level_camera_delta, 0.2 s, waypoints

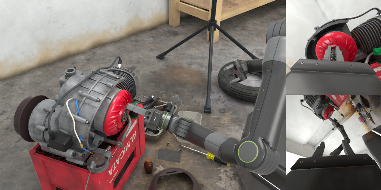R 391 802 1279, -63 -23 -74, 38 74 -56, 58. L -71 674 880, -90 -19 39, 20 60 77, 14. Camera 1117, -2 58 82, 100 4 0

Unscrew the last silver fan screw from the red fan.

L500501501481496508492
